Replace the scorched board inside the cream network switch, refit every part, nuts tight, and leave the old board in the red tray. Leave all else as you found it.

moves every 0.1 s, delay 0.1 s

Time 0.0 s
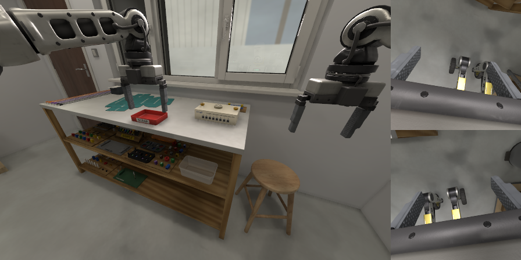C528 R581543327500600500598500478110e606500260 L461537353500600500598500478110e417497298

hold
R500498500 L500498500
R500492500e500492500 L500492500e500492500
R500483500e500483500 L500483500e500483500
R500476500e500477500 L500476500e500477500
R500473500e499476500 L500473500e501476500
R500474500e499477500 L500474500e501477500
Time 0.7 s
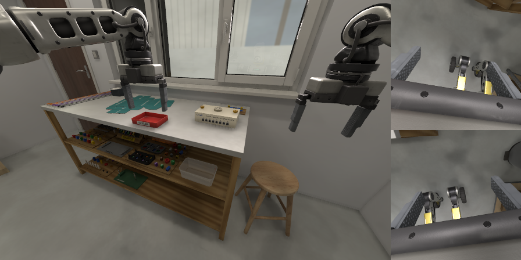C528 R581542327500600500597500478110e606499260 L461536353500600500598500478110e417496298

R500478500e500478500 L500478500e500478500
R500479500e500478500 L500479500e500478500
R500479500e500478500 L500478500e500478500
R500478500e500478500 L500478500e500478500
R500481500e501479500 L500481500e499479500
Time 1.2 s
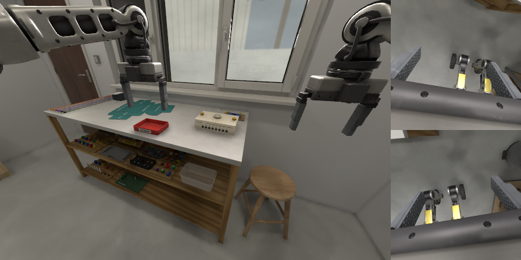C528 R581542327500600500598500478110e606498260 L461535353500600500598500478110e417496298

R500487500e502483500 L500488500e498482500
Re501491500 L500495500
hold
hold
hold
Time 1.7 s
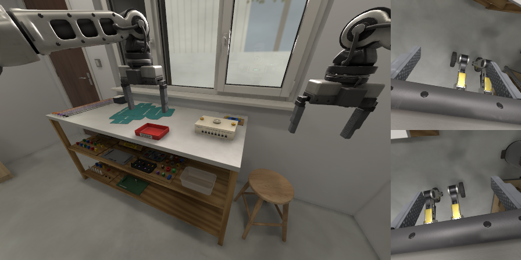C528 R581544327500600500597500478110e606500260 L461537353500600500598500478110e417497298

hold
B500500501
B501500509
B502500522
R499500501 L499500500 B503500538
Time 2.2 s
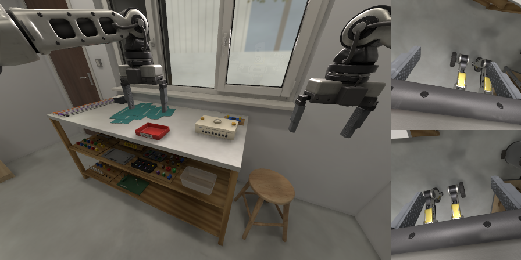C528 R581543327500600500598500478110e606500261 L461537353500600500597500478110e416497297

B503500551
L498500500 B504500562
R499499500 B505500569
L499500500 B505501573
R499500501 B505501574
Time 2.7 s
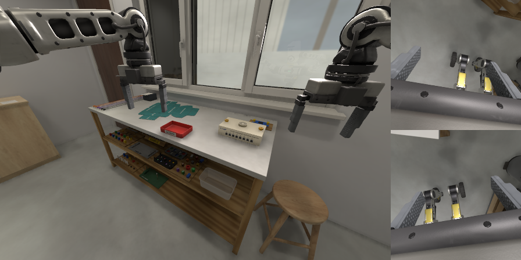C528 R581543327500600500598500478110e605500263 L461537353500600500598500478110e414497295

R499500500 B505500572
B505500566
B504500557
B503500545
R501500499 B502500531
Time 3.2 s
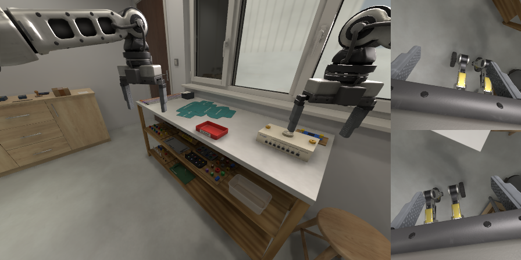C528 R580543327500600500597500478110e605500262 L461537352500600500597500478110e416497296

L502500500 B501500516
R502500499 B503500504
B511500499
B523500499
L501501502 B536500500
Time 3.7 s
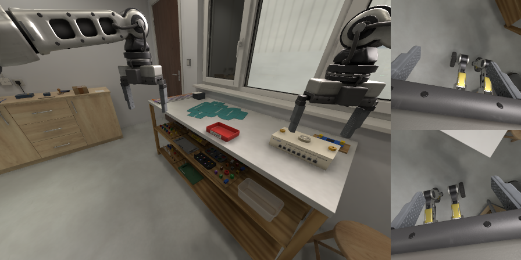C528 R581543327500600500598500478110e607500262 L461537353500600500597500478110e417498300

B546500501
B554500501
B560500500
B565500500
B567500500
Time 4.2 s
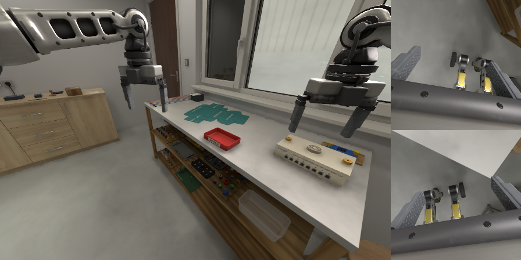C528 R581543327500600500597500478110e607500264 L461537353500600500597500478110e418497301

B567500500
B565500500
B561500500
B554500500
B546500500
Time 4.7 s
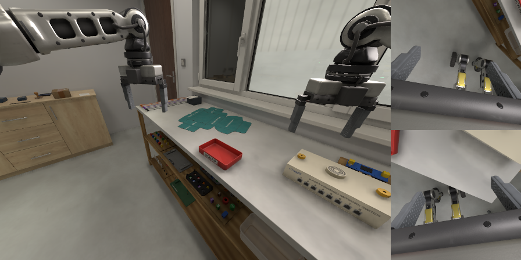C528 R581543327500600500598500478110e607500262 L461537353500600500598500478110e418497300

B537500500
B527500500
B515500500
B504500498
B500500490
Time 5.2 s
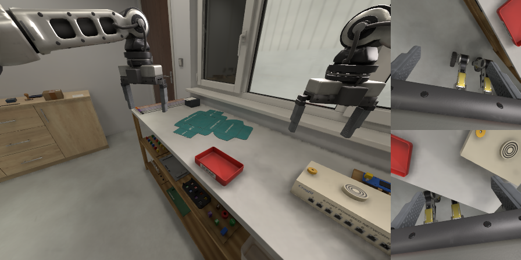C528 R581544327500600500598500478110e606500259 L461537353500600500598500478110e417497297

B501500477
R501500500 L501500501 B503500464
B504500452
R501500499 L501500500 B504500442
R501500499 L501500500 B505500434
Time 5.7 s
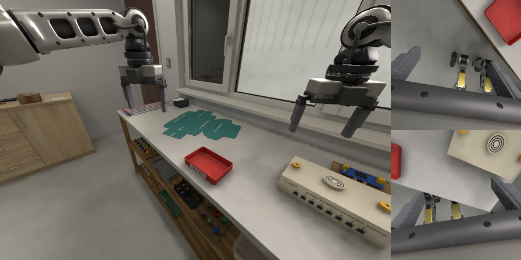C528 R581543326500600500597500478110e607500257 L461537353500600500597500478110e419497300

B505500428
R501500500 L501500500 B506500424
B506500422
B505499423
B505499427
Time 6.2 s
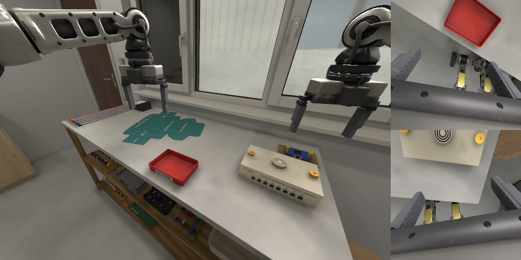C528 R581543326500600500597500478110e608500257 L462537353500600500597500478110e420497300

B505500433
B504500440
B503500449
B503500460
R499500500 L499500500 B502500473
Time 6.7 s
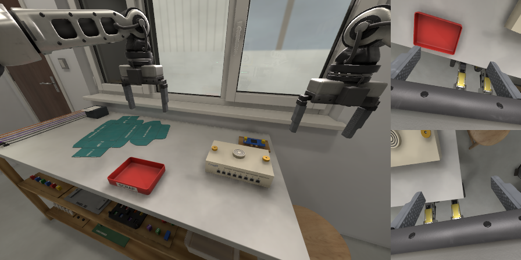C528 R581543326500600500598500478110e607500259 L462537353500600500598500478110e418497299

R498500501 L498500500 B501500487
R498500501 L498500499
hold
hold
hold
